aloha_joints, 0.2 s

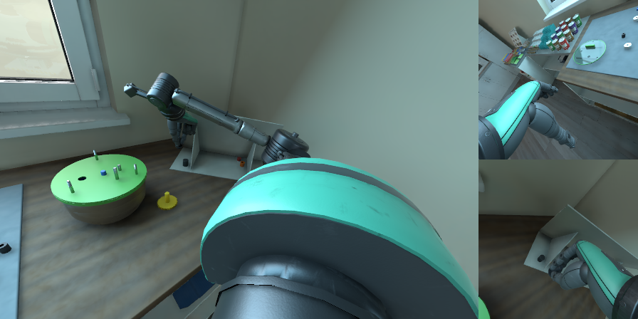R joints 36 79 -11 108 43 -107 88, 465 -533 168, 3 -4 -100, 18 -98 4, 0, tips 15 37 124, 24 51 126, 7 53 125, -10 43 56, -22 42 51. L joints 13 53 37 135 48 -115 37, 388 428 213, 0 0 -100, -86 -51 0, 96, tips 15 12 123, 21 -106 124, 4 -106 125, -13 -107 122, -28 -104 102. Torso joints 185. Base. Head -69 28. Camera 121 -86 471, 22 -82 -53, -91 -36 19
[0.223, 0.918, 0.646, 2.354, 0.837, -2.015, 0.641, 1.00, 0.015, 0.012, 0.123, 0.021, -0.106, 0.124, 0.004, -0.106, 0.125, -0.013, -0.107, 0.122, -0.028, -0.104, 0.102, 0.624, 1.380, -0.199, 1.877, 0.750, -1.868, 1.536, 0.00, 0.015, 0.037, 0.124, 0.024, 0.051, 0.126, 0.007, 0.053, 0.125, -0.010, 0.043, 0.056, -0.022, 0.042, 0.051, 0.185, 0.000, 0.000, 0.000, -1.204, 0.492]

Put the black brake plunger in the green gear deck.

[0.220, 0.916, 0.647, 2.353, 0.835, -2.013, 0.639, 1.00, 0.015, 0.012, 0.123, 0.021, -0.106, 0.124, 0.004, -0.106, 0.125, -0.013, -0.107, 0.122, -0.028, -0.104, 0.102, 0.880, 1.178, -0.362, 1.859, 0.594, -2.000, 1.457, 0.00, 0.016, 0.045, 0.122, 0.022, 0.045, 0.124, 0.006, 0.050, 0.123, -0.010, 0.043, 0.056, -0.022, 0.042, 0.051, 0.185, 0.000, 0.000, 0.000, -1.202, 0.492]
